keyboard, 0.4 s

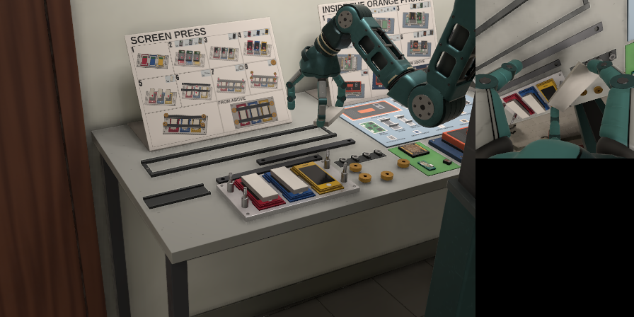R 195 604 1410, 0 100 0, 87 0 -49, 117, tips 0 -66 153, 58 33 152, -58 33 152. Base. Camera 1596, 0 46 89, 100 -1 0

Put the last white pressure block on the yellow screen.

> a16 f21 s60 k1 q23 j3 x15 index 0 0 2 middle 0 0 1
